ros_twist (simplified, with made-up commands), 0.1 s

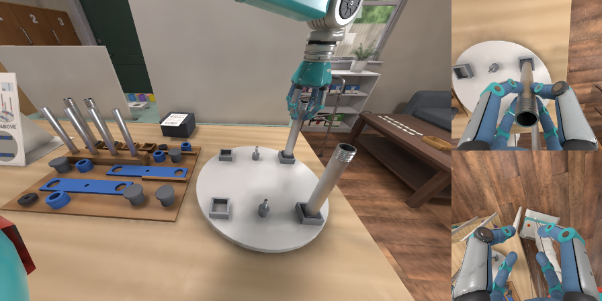R 300 -401 1141, 0 0 -100, -87 49 0, 46, tips 0 -30 123, 30 0 123, 0 30 123, -30 0 123. L 588 82 966, -1 0 -100, 91 -42 -1, 18, tips 0 16 122, 16 0 122, 0 -16 122, -16 0 122. Base. Head 32 36. Camera 151 46 1129, 69 43 -59, 53 -85 0

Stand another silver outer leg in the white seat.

right_twist: {linear: {x: 0.000, y: 0.000, z: 0.000}, angular: {x: 0.00, y: 0.00, z: 0.00}}
right_gripper: {position: 0.047}
right_thumb: {thumb_x: 0.000, thumb_y: 0.000, thumb_z: 0.000}
right_index: {index_x: 0.000, index_y: 0.000, index_z: 0.000}
right_middle: {middle_x: 0.000, middle_y: 0.000, middle_z: 0.000}
right_ring: {ring_x: 0.000, ring_y: 0.000, ring_z: 0.000}
left_twist: {linear: {x: -0.002, y: 0.000, z: -0.025}, angular: {x: 0.00, y: 0.00, z: 0.00}}
left_gripper: {position: 0.003}
left_thumb: {thumb_x: 0.000, thumb_y: 0.000, thumb_z: 0.000}
left_index: {index_x: 0.000, index_y: 0.000, index_z: 0.000}
left_middle: {middle_x: 0.000, middle_y: 0.000, middle_z: 0.000}
left_ring: {ring_x: 0.000, ring_y: 0.000, ring_z: 0.000}
cmd_vel: {linear: {x: 0.000, y: 0.000}, angular: {z: 0.00}}
head: {pan: 0.00, tilt: 0.00}
